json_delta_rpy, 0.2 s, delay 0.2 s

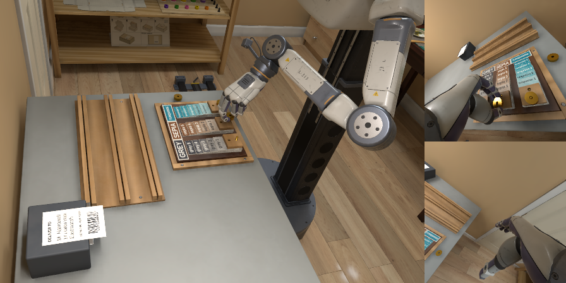R 520 -114 358, 0 0 -100, 100 0 0, 96, tips 15 -12 123, 21 106 124, 4 106 125, -13 107 122, -28 104 102. L 379 159 59, 0 1 -100, -94 -33 0, 19, tips 15 -29 124, 23 -63 125, 7 -62 125, -10 -43 56, -22 -42 51. Camera 799 936 731, -33 -67 -67, -94 29 17

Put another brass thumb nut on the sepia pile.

{"left": {"position": {"x": 0.6, "y": 0.7, "z": -0.8}, "grip": 0.04}}
